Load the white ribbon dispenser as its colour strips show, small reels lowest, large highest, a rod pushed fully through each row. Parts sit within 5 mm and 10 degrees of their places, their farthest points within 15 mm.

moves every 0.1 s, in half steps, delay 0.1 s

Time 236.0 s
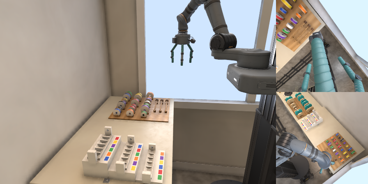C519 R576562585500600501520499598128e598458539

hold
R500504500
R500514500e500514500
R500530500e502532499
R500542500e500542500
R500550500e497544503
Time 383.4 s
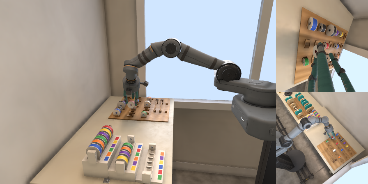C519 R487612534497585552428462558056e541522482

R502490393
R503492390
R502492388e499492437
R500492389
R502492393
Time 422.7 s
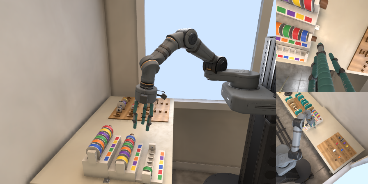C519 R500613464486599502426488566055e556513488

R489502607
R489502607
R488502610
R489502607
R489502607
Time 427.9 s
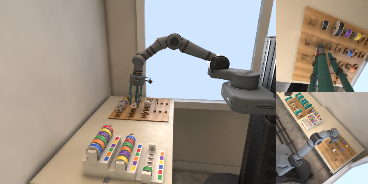C519 R492620545486599503426487566045e553518533

R515494389e507484440
R514494390
R514492392
R514494390
R513494388
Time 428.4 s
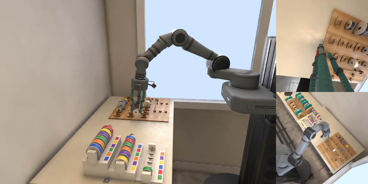C519 R495618514486599503426488566045e555514516

R514494390
R514494390
R514494390
R514492390
R514492390
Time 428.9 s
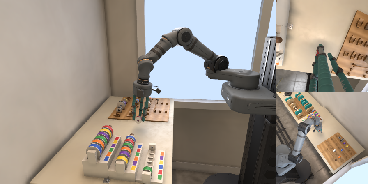C519 R498616484486599503426488566045e555513497

R514494390
R514494390e505518435
R514494390e503516431
R514494392e502514429
R514494390
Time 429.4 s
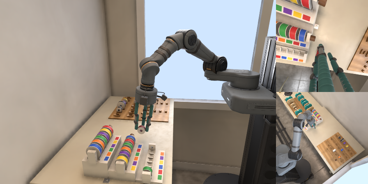C519 R502614453487599503426488566045e556516478

R514494390
R512494390
R512498390
R512508395
R511520408
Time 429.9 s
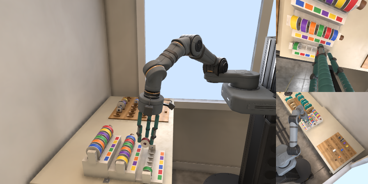C519 R505613426487599503426488566045e556521461

R507534436
R503544462
R500538485
R500526496
R500514500500500500500
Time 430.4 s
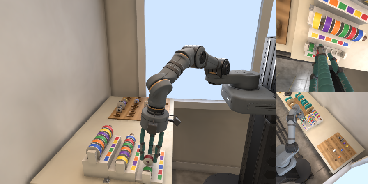C519 R506622410487599503426488566045e556531448

hold
R500502500
hold
R501500502
hold
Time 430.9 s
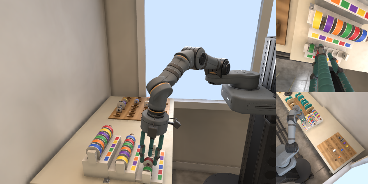C519 R506624410487599503426488566045e556531448

hold
hold
R500504500
R500506500
R500508500498500501500
R500510500
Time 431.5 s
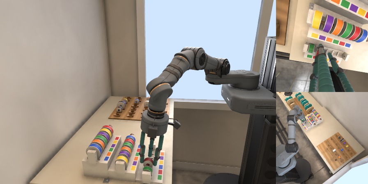C519 R506625410486599503426488566045e555532448

R498512501
R500514500
R500512500
R500510500
hold
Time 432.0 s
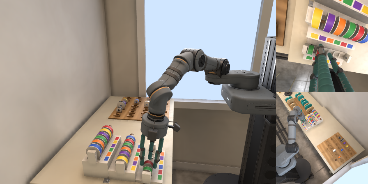C519 R506628411486599502426488566045e555533448

hold
hold
R502500499500500500510
hold
hold
hold
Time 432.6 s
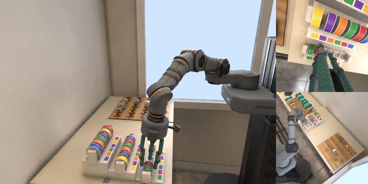C519 R506628410486599502426488566054e555534448

R500496500
R502478499
R503458501
R503448512
R500450530502500499500
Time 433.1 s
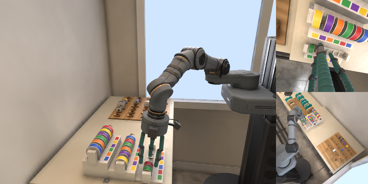C519 R507622411486599502426488566055e556528449

R495462563e502464551
R492478593502500499500e500464572
R493488610504500498500e501468578
R493494610
R492500608504502498500
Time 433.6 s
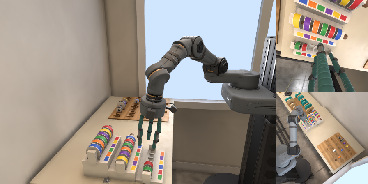C519 R506615429486599503426487566055e557520463

R492500608506502498500
R492500608
R492500608504500498500
R493500610506500498500
R492498608506502498500
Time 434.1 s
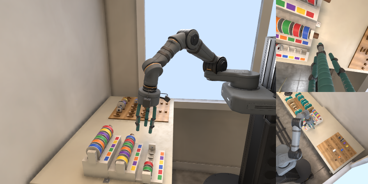C519 R504615462487599507426485565055e557513486

R492500608506502499500
R490500609
R493498610506500498500
R493498610506502498500
R490500609506502499500
